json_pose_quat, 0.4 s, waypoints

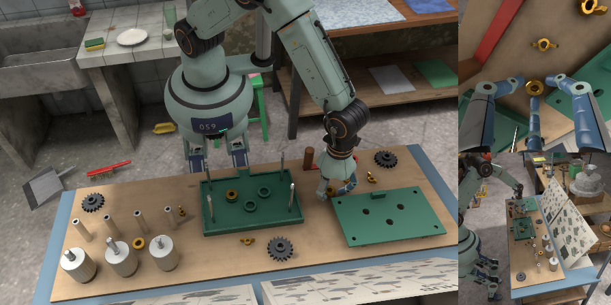R 438 296 36, 0 0 -100, 98 18 0, 41, tips 0 -28 146, 25 15 147, -25 14 147. Base. Camera 954 20 795, -68 2 -74, 11 99 -8
{"arm": {"position": [0.438, 0.296, 0.036], "rotation": [0.000, -0.641, -0.767, -0.002], "gripper": 0.041, "thumb": [0.000, -0.028, 0.146], "index": [0.025, 0.015, 0.147], "middle": [-0.025, 0.014, 0.147]}, "base": [0.000, 0.000, 0.000]}

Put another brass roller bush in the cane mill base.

{"arm": {"position": [0.438, 0.295, 0.036], "rotation": [0.000, -0.641, -0.767, -0.004], "gripper": 0.025, "thumb": [0.000, -0.021, 0.145], "index": [0.017, 0.010, 0.145], "middle": [-0.016, 0.009, 0.146]}}
